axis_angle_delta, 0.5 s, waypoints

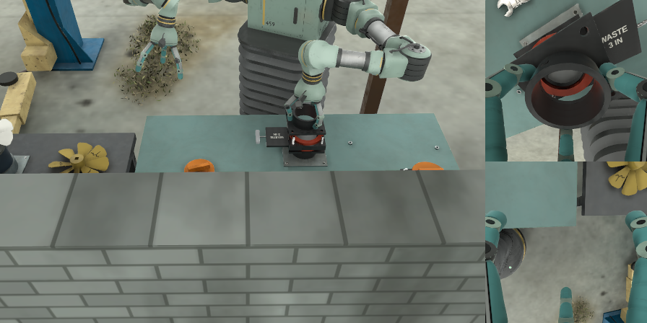R 431 -322 1074, 33 -9 -94, -9 -99 6, 142, tips 0 -82 147, 71 41 147, -71 41 147. L 412 210 1018, 0 -1 -100, 44 -90 1, 82, tips 0 52 147, 41 -24 147, -42 -24 146. Base. Camera 1504 475 1979, -62 -28 -73, -41 91 -1

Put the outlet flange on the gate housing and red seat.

right position: 0.0 -0.1 0.0
left position: 0.0 0.9 -0.2; rotation: 0.25 0.12 -0.96 1.5; gripper: 6.7; thumb: 0.0 -1.6 -0.2; index: -2.3 1.2 -0.5; middle: 2.3 1.2 -0.5
base: 0.0 0.0 0.0
